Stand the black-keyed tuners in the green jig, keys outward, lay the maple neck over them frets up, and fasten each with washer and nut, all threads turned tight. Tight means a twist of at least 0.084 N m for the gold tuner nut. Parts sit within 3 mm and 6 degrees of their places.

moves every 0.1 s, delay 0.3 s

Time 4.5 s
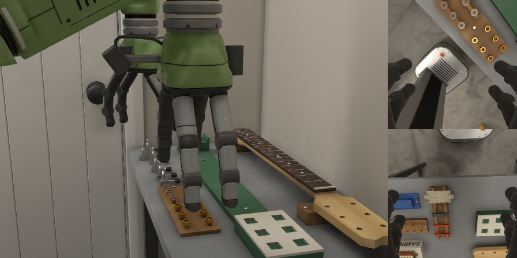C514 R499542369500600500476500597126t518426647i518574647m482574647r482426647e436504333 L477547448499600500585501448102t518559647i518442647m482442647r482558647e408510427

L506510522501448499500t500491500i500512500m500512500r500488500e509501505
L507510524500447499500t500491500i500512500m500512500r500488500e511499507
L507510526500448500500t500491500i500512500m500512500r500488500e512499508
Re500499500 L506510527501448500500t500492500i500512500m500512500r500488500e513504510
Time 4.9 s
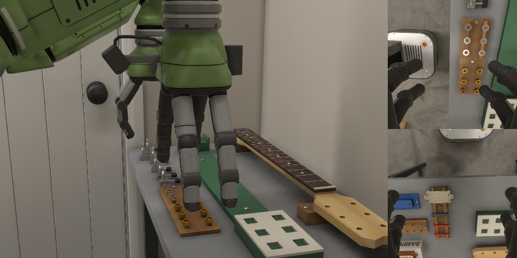C514 R499542370500600500476500597126t518426647i518574647m482574647r482426647e436504333 L481552458499600500594501534078t518550647i518457647m482457647r482543647e414516430

L505511527501447500500t500489500i500512500m500512500r500488500
L503511528501447499500t500488500i500513500m500513500r500487500
L501512528501447499500t500488500i500506500m500506500r500494500
L500514527501449500500t500487500i500505500m500505500r500494500
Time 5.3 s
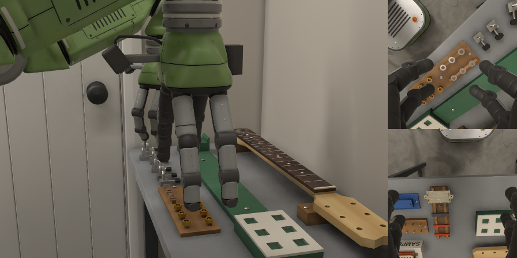C514 R499542369500600500476500597126t518426647i518574647m482574647r482426647e436504333 L484557470499600500541501591053t518539647i518470647m482470647r482530647e420516434

L499516524500453500500t500496499i500503499m500503499r500497499
L498518520500460500500t500492497i500515495m500515495r500485495
L497518513501473500500t500497500i500501500m500501500r500499500
L498516506501486500500t500497501
